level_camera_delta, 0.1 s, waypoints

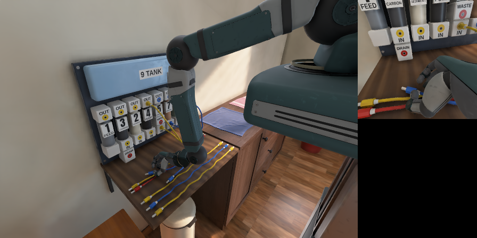R -129 534 553, -68 69 -23, -32 0 95, 11, tips 18 29 106, 17 65 108, 6 43 74. Camera 550, -1 45 89, 100 2 0

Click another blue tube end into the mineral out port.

R489512509500500499501t499500500i500500499m500500500
